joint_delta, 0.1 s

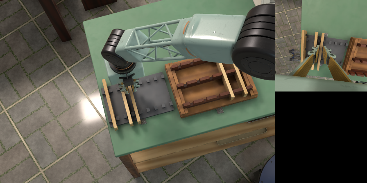R joints 39 50 84 0 46 51, 731 -561 929, 0 0 -100, -100 0 0, 18. Torso joints 152. Camera 737 -59 2228, -2 -34 -94, -96 26 -7

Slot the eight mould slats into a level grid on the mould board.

R500506505501488499500
